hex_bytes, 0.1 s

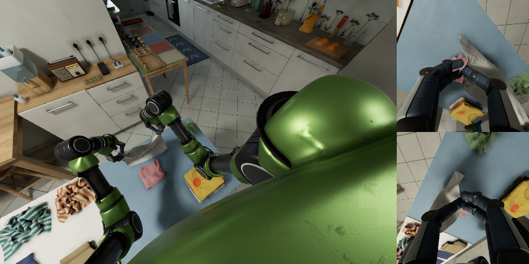R -215 588 372, 0 100 0, 98 0 -22, 0, tips 0 -4 142, 12 5 145, -12 4 144. L -393 632 256, 0 100 1, 33 -1 94, 0, tips 0 6 142, 12 -7 144, -12 -7 144. Base. Camera 1649, 0 85 53, 100 0 0

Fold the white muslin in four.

82F7D885C800800800FFF8008008008008008008008008008348298468037F9818FFF800800800800800800800800800800800800
